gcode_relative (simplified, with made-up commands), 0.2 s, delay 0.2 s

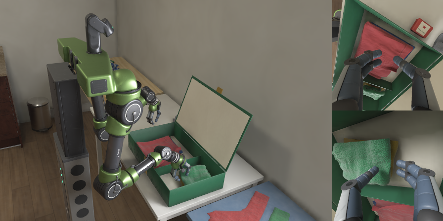R 443 -160 77, 28 -1 -96, -96 9 -28, 39, tips 0 -29 146, 12 27 147, -12 27 147. L 463 256 212, 0 1 -100, 93 38 0, 25, tips 0 21 145, 12 -21 146, -12 -21 146. Base. Camera -289 -1232 1185, 43 77 -47, 88 -47 5

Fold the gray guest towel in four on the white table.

T1 G91 G1 X-1.9 Y-7.3 Z27.3 A0.3 B3.7 C-2.6 S38.9
T2 G91 G1 X0.0 Y0.0 Z0.0 A0.0 B0.0 C0.0 S24.5
